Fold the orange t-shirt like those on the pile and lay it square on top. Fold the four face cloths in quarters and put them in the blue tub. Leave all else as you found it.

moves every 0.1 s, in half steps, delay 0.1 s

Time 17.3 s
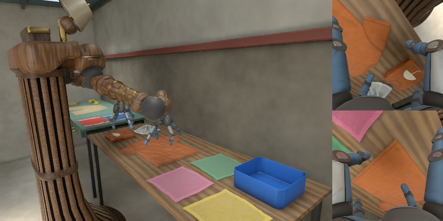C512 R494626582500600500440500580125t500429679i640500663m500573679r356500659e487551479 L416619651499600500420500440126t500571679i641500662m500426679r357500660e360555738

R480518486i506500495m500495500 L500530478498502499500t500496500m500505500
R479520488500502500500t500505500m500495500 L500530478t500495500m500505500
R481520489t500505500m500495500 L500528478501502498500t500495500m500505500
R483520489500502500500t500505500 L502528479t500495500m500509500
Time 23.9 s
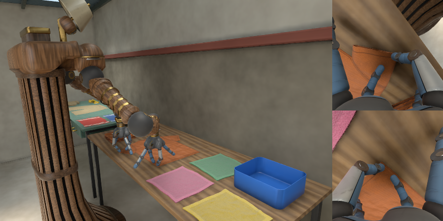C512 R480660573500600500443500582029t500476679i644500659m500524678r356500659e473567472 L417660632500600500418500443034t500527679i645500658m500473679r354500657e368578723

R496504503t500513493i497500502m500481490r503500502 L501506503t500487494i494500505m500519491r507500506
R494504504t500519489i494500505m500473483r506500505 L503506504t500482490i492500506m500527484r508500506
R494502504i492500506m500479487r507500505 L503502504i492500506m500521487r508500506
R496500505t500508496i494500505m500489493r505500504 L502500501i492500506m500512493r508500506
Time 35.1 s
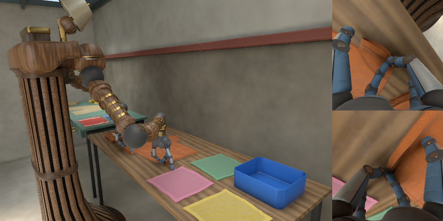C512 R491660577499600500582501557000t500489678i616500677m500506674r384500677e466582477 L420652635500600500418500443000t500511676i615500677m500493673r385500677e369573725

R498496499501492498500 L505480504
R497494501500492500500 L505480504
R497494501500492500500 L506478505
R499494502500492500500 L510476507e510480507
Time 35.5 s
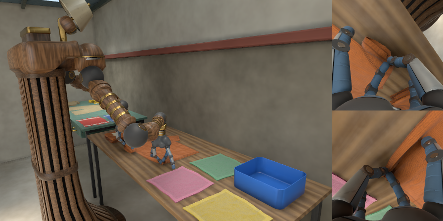C512 R491659577500600500578500562000t500489678i616500677m500506674r384500677e467580476 L422648636500600500418500443000t500511676i615500677m500493673r385500677e370572726

R500494500500490500500 L512476508
R498494499500488500500 L514476511
R498492499500488500500 L516474512
R497492501500488500500 L518474513
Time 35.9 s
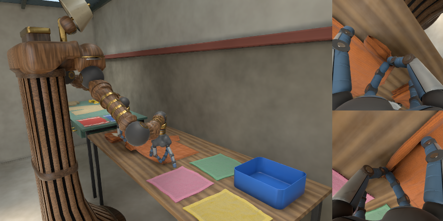C512 R491658577500600500573500568000t500489678i616500677m500506674r384500677e469578476 L425642638500600500418500443000t500511676i615500677m500493673r385500677e372568727

R497494501500488500500 L522476515
R497496501500488500500 L523478518
R500494500500488500500 L524478519
R500494500500486500500 L528480520
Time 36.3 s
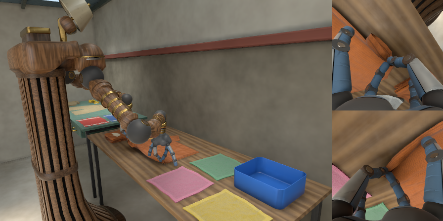C512 R491656577500600500567500574000t500489678i616500677m500506674r384500677e471576476 L430636641500600500418500443000t500511676i615500677m500493673r385500677e373564728

R500496500500486500500 L530482521e509478504
R497498501500486500500 L532482522e509478504
R500496500500486500500 L532484525e507482504
R500496500500486500500 L532490525e505488503
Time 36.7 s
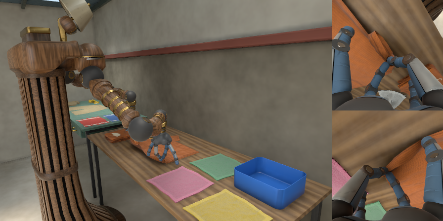C512 R491655578499600500559500581000t500489678i616500677m500506674r384500677e473573476 L437632646500600500418500443000t500511676i615500677m500493673r385500677e374560729

R501496503500486500500 L532494525e506488501
R501496503501484498500 L534498526e507490499
R502494501501484498500 L536500526e507492499
R503492504500486500500 L536502526e507494499
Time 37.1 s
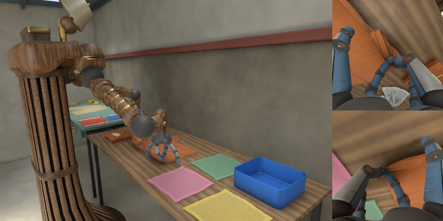C512 R492654578500600500549500587000t500489678i616500677m500506674r384500677e475570476 L444630652500600500418500443000t500511676i615500677m500493673r385500677e376558729

R506490505500486500500 L536504526e510492498
R513488511500484500500e525478512 L534504526
R518486513500486500500 L535504524
R526490519500494500500 L533510523
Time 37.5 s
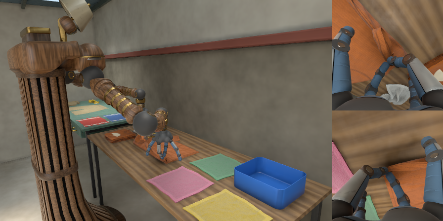C512 R494652579500600500539500592000t500489678i616500677m500506674r384500677e479567477 L453631657500600500418500443000t500511676i615500677m500493673r385500677e378556729

R529496523500504500500 L532514522
R524500519500510500500 L531518524
R518502513501512498500 L529522523
R514504509501514498500 L526522519
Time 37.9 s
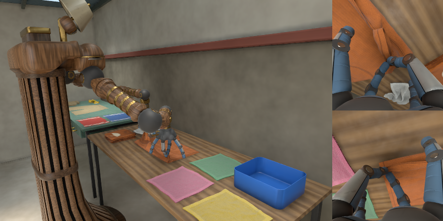C512 R500650584499600500539500592000t500489678i616500677m500506674r384500677e483566482 L460634663500600500418499443000t500511676i615500677m500493673r385500677e380556728

R508504506500514500500 L525522517e510500494
R506504505500512500500 L523524518
R505506507501512498500 L521526517
R505506507501512498500 L519528516
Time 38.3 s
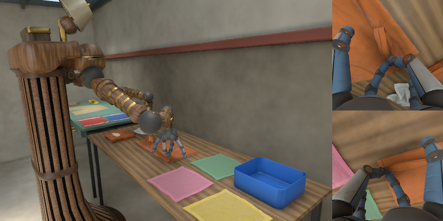C512 R502651585499600500548500588000t500489678i616500677m500506674r384500677e483568484 L466639667500600500418500443000t500511676i615500677m500493673r385500677e382557726

R505504504498512499500 L516528512
R505504503498512499500 L514528509
R505506504500510500500 L512526508
R503506504500508500500 L509524509
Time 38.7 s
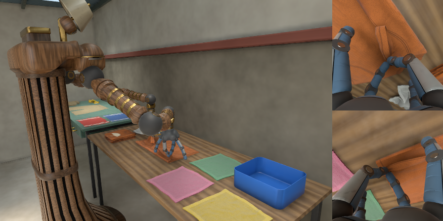C512 R504652586500600500556500583000t500489678i616500677m500506674r384500677e483571485 L471645670500600500418500443000t500511676i615500677m500493673r385500677e383560724

R501504503500508500500 L507524508e505504494
R501504503501508498500 L505524507
R502504501501508498500 L505522504
R500504500500508500500 L503520504
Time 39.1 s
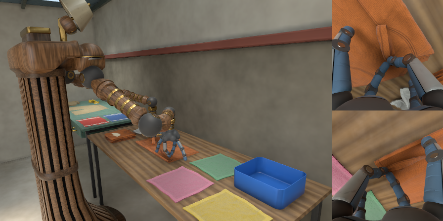C512 R505653587500600500561500579000t500489678i616500677m500506674r384500677e482572486 L473650671500600500418500443000t500511676i615500677m500493673r385500677e384561723

R499504502500506500500 L502516501
L500510500
hold
R498500499
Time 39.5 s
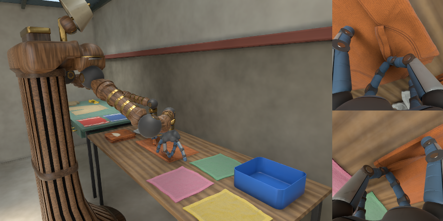C512 R505654587500600500565500576000t500489678i616500677m500506674r384500677e481573487 L474653672500600500418500443000t500511676i615500677m500493673r385500677e384563721

hold
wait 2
R497502501500504500500 L499502502
R499504502500508500500 L499506502
R500506500500512500500 L500510500
